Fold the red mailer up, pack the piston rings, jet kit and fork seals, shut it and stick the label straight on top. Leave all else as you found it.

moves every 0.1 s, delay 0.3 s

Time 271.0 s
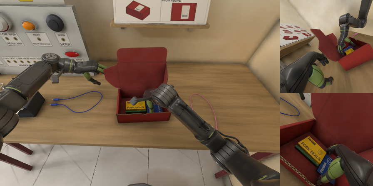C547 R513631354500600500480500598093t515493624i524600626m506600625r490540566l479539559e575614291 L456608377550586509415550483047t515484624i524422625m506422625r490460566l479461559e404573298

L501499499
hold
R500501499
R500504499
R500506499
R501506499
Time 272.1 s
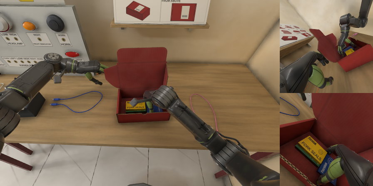C547 R513633355500600502480498598093t514492624i524600626m506600624r490540566l479539559e575615290 L457608378549586510415550484047t515484624i524422625m506422625r490460566l479461559e404574299

R502515497t501504501m500503502
Rt502505501m500504502
Rt502506502
Rm501505502 L501499500
R502517497t502506502 L501500492500498500500
Rt502507502m501505502 L501500481500495500500
R502518497m500506502 L501500474500492499500e463505468
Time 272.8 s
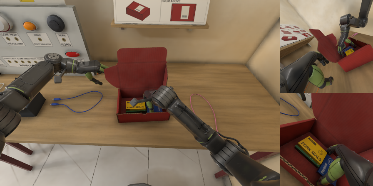C547 R513633355500600503480497598094t514491623i524600626m506599625r490540566l479539559e575615291 L457608378549586510415550484047t515484624i524422625m506422625r490460566l479461559e405574300

L503500473500491498500
Rt503508502m501507502 L506501474500490498500
R502518498m501507501 L509500475501489498500
Rt503508502 L514500477501487498500i501500500
L519500480500485498500
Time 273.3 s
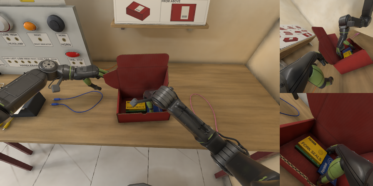C547 R513633356500600503480497598093t514491624i524600626m506599625r490540566l479539559e575615291 L457608369549586515418551475047t515484624i523422625m506422625r490460566l479461559e391576288

Rt503509502m501508501 L522499485500486498500
Rt504509502 L523498492501486499500i502499500
L527496495501489498500e498462513
L528494497501495496500i502497501e505453522
L517496501500497498500e510445525
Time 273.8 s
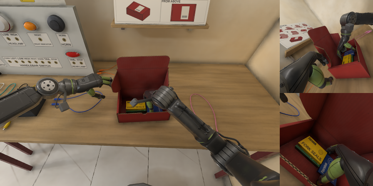C547 R513633356500600503480497598093t514492624i524600626m506599625r490540566l479539559e575615291 L464608358545584529429554455046t515484624i523424625m506422625r490460566l479461559e381574276

Rm501508500e501504496 L503498505500495501500e513446520
Rm501508500 L502498505500495501500i499500500m500498501
Rt504509501 L505497505500495501500
L508498505500494501500
L516495507501492500500
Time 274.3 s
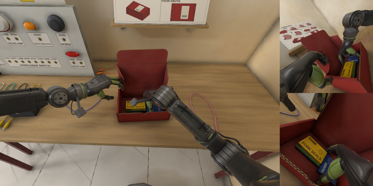C547 R513632356500600503480497598092t514493624i524600626m506600626r490540566l479539559e575615291 L473605356544582536438557446046t515484624i525422626m506423625r490460566l479461559e383548285

L523494509501489500500i500499499
Rt505509502 L525495511501487501500m501498500
L524497513501487501500
L520499518501490500500m501497500
Rt505509503 L515501521500494500500
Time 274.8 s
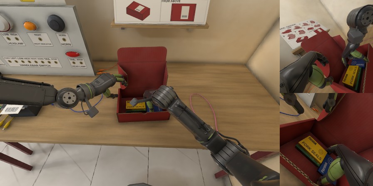C547 R513632356500600502480498598093t514493624i524600626m506601625r490540566l479539559e575615292 L479603358539581543447558439046t515484624i524422626m506424625r490460566l479461559e395533294

L508501515500497500500
L503500507
Rt504509502 Lm500498500
hold
Rt502505501m500503500
